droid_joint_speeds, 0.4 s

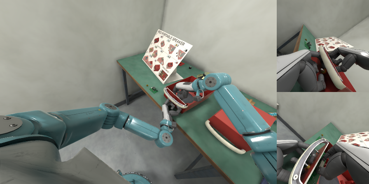R joints 72 9 -51 71 59 -70 -17, 616 8 50, 1 1 -100, 49 87 1, 8, tips 14 32 123, 15 66 125, 7 45 63. L joints 56 10 -93 85 132 88 21, 581 -5 42, 85 -52 11, -53 -84 9, 0, tips 7 -36 106, 28 -58 108, 6 -44 70. Torso joints 205. Base. Head 29 46. Camera 182 38 479, 61 33 -72, 48 -88 0

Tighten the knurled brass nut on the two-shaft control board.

[0.00, 0.00, 0.00, 0.00, 0.00, 0.00, 0.00, 1.00, 0.000, 0.000, 0.000, 0.000, 0.000, 0.000, 0.000, 0.000, 0.000, 0.00, 0.00, 0.00, 0.00, 0.00, 0.00, 0.00, 0.93, 0.029, 0.006, 0.001, -0.028, -0.008, -0.001, 0.000, 0.000, 0.000, 0.000, 0.000, 0.000, 0.000, 0.00, 0.00]
